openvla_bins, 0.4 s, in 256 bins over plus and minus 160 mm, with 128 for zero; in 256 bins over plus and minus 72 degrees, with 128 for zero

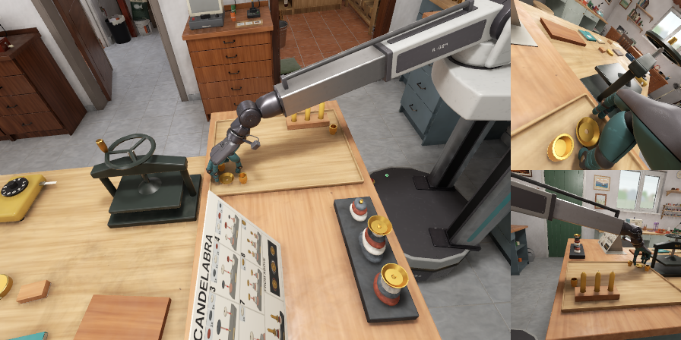R -100 13 965, 9 69 72, -93 32 -19, 63, tips 15 8 122, 23 86 123, 7 87 123, -9 32 78, -19 32 71. Base. Camera 1532, -9 -69 -72

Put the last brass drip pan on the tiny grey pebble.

129 134 135 128 128 128 179 128 128 128 128 129 128 128 129 127 128 128 128 128 128 128 128 128 128
